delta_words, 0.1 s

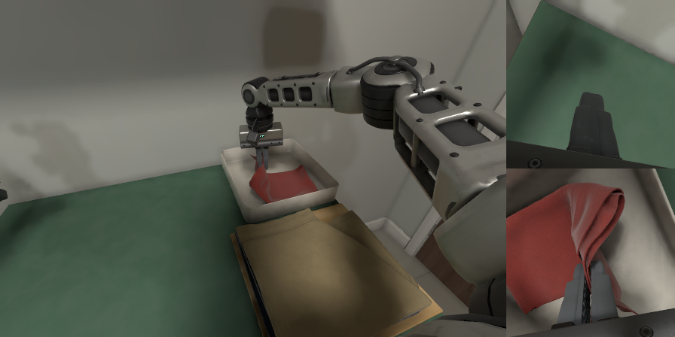R 29 371 535, 9 100 0, -100 9 -1, 4. L -533 318 350, -16 83 53, 87 -14 47, 0. Base. Head -31 36. Camera 1244, 0 58 81, 100 0 0

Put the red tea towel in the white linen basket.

R left 1 down 2 near 1 ccw 1 close 1 L open 3
